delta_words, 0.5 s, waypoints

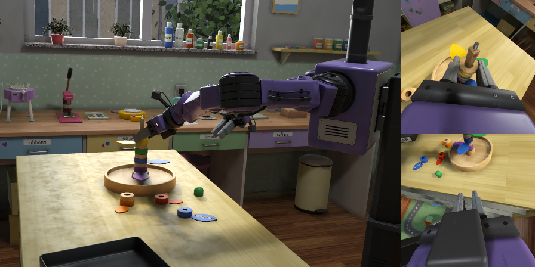R 87 402 1724, -62 58 -53, -65 0 76, 20. L -164 384 1542, -72 57 40, 49 0 87, 41. Camera 543, 1 23 97, 100 -6 0

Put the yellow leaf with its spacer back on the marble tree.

R right 0 tipaway 0 L right 0 open 19
